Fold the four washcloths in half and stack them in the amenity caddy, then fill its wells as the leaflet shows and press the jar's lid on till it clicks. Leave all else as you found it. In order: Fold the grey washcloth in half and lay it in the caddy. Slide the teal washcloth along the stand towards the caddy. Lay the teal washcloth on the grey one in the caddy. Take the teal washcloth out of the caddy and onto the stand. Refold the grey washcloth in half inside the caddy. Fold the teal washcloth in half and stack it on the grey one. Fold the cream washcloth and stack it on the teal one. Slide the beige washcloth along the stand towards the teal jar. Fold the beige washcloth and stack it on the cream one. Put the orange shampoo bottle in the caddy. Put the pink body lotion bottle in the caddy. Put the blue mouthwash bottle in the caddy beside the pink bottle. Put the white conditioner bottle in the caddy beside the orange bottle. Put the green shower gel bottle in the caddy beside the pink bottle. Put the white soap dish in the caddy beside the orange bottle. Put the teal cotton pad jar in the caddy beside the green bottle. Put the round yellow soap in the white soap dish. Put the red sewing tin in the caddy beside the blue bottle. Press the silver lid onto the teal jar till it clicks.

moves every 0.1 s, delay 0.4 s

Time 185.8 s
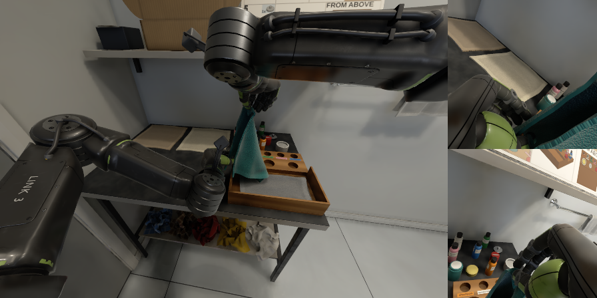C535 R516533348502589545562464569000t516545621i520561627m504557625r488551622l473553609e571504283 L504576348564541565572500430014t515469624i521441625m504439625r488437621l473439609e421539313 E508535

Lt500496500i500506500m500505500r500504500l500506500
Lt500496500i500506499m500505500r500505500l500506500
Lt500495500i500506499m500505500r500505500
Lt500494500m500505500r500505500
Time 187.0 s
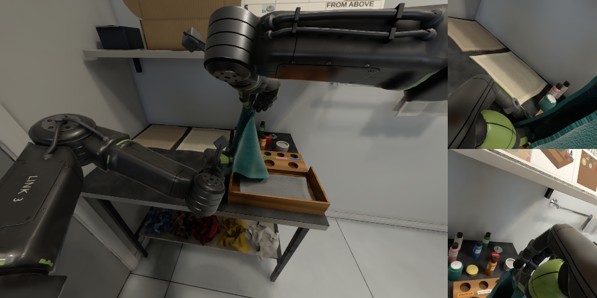C535 R516533348502589545562464569000t516545621i520561627m504557625r488551622l473553609e571504283 L503576348564541565572500430000t515463625i523451625m504452626r488453622l472451610e421539313 E508535

R502498499499499499500 L500498499500500501500
R505497498498496499500 L500494499500502503500
R509496497496492499500 L500490500499505505500m503508495
R512495496494489499500 L499487500499507507500
R514494496493488499500 L499485500499508508500t504465483
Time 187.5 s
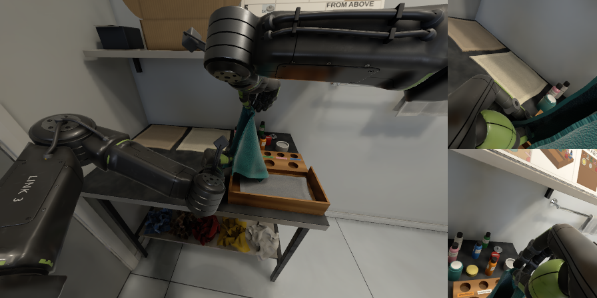C535 R516533348502590544562464570000t516545621i520561627m504557625r488551622l473553609e571504283 L503576348564541565572500430000t515462625i522451625m502454625r488453621l472451610e421539313 E508535

R516494495493488499500i500478491 L500484499498509509500
R517495495493488499500 L500483500498509510500
R517495495494488499500 L500483500498509510500
R517494494494488499500 L501483499498509510500
